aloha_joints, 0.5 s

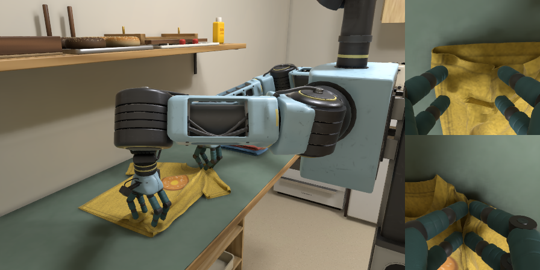R joints 89 33 -106 89 -91 73 56, 503 -133 849, 0 0 -100, -100 -2 0, 0, tips 18 -11 130, 19 4 130, -19 -2 128, -19 -17 129. L joints 98 44 -120 96 -87 65 51, 485 212 835, 0 0 -100, 100 1 0, 50, tips 19 34 131, 19 -33 131, -19 -33 131, -19 34 131. Torso joints 683. Base. Camera -42 747 1315, 52 -80 -32, -84 -54 -1
[1.703, 0.760, -2.098, 1.678, -1.513, 1.127, 0.891, 0.45, 0.019, 0.034, 0.131, 0.019, -0.033, 0.131, -0.019, -0.033, 0.131, -0.019, 0.034, 0.131, 1.545, 0.569, -1.842, 1.549, -1.587, 1.283, 0.970, 0.00, 0.018, -0.011, 0.130, 0.019, 0.004, 0.130, -0.019, -0.002, 0.128, -0.019, -0.017, 0.129, 0.683, 0.000, 0.000, 0.000]

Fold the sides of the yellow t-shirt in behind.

[1.691, 0.763, -2.091, 1.618, -1.496, 1.130, 0.827, 0.46, 0.019, 0.034, 0.131, 0.019, -0.034, 0.131, -0.019, -0.033, 0.131, -0.019, 0.034, 0.132, 1.546, 0.570, -1.842, 1.550, -1.587, 1.283, 0.970, 0.00, 0.019, 0.013, 0.115, 0.019, -0.034, 0.101, -0.019, -0.032, 0.102, -0.019, 0.017, 0.109, 0.683, 0.000, 0.000, 0.000]
